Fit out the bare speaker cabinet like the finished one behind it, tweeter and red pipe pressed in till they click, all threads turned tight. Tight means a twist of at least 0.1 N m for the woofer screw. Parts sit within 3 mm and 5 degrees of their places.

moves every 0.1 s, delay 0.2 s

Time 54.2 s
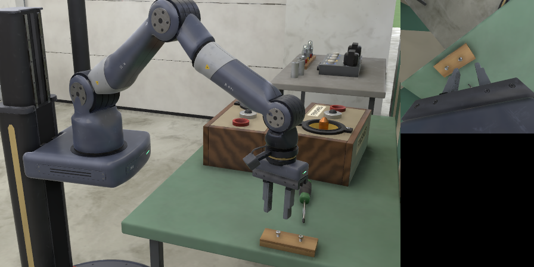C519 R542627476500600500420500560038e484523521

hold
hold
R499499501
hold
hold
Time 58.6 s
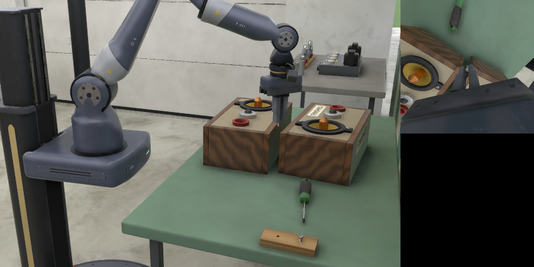C519 R555598563500600499412500453010e478502565

R506492551500483500500
R506493550501484500500
R507494550501484500500
R507496551501484500500
R507498550500486499500
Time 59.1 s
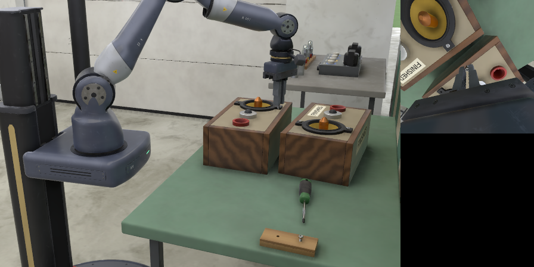C519 R559593591500600499431499427010e481505576

R507501550500486499500
R507507549501486500500
R506514546501488500500
R504519533500490500500
R502521517500493500500
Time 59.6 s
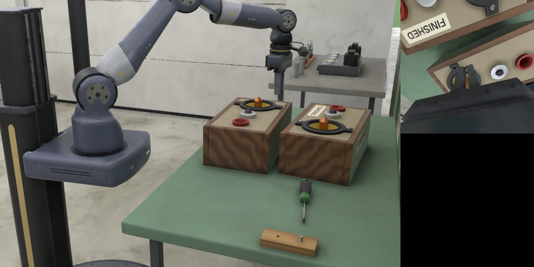C519 R564595622500600500457500410010e488517593

R501515505501496499500
hold
hold
hold
R499499500
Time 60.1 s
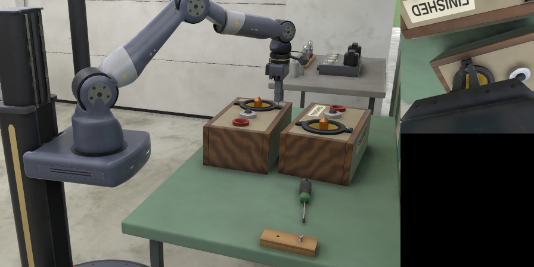C519 R565602630500600500466500406010e490521596

hold
hold
R500500498
hold
R500501498
R499501499
